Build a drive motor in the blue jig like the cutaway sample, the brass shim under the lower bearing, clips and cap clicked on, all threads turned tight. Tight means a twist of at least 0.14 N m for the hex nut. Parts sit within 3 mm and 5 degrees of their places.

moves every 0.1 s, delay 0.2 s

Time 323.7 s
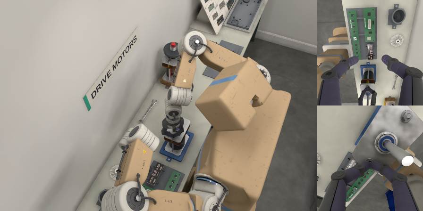C556 R505801412500600500600500501000t500494643i500508645e525705456 L472768358500600500410500544046t500531646i500469646e474686304

hold
R501501500500502501500
hold
hold
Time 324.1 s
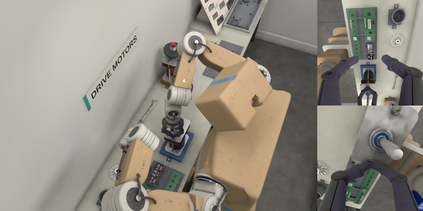C556 R505801412500600500599500490000t500493643i500508645e525705456 L472768358500600500410500544046t500531646i500469646e474686304

R501501500500516500500
R501501500500529500500
R501501500500524500500
R501501500500511500500
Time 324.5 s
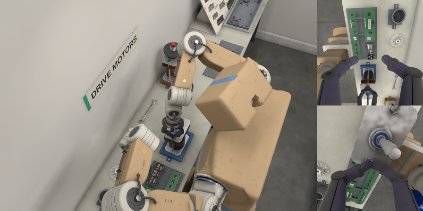C556 R505801412499600500597501476000t500493643i500509645e525706456 L472768358500600500410500544046t500531646i500469646e474686304

hold
hold
hold
hold
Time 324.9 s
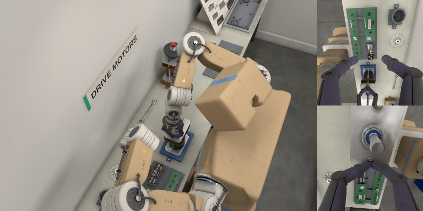C556 R505801412500600500593500463000t500493644i500509645e524706456 L472768358500600500410500544046t500531646i500469646e474686304

Rt500520487i500467477
Rt500502497i500490494
Rt500489502i500508501
Rt500487503i500512502
Rt500485504i500514503
